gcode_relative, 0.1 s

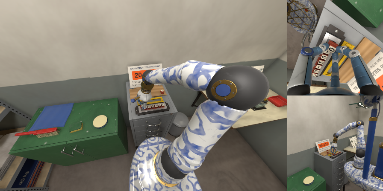R 424 73 65, 11 13 -98, 99 -1 11, 15, tips 0 -27 148, 8 5 147, -8 5 147. Base. Head -10 48. Camera 17 137 604, 66 -12 -74, -18 -98 0

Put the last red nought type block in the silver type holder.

G91 G1 X0.0 Y0.3 Z-0.5 A0.0 B0.0 C0.0 S0.1
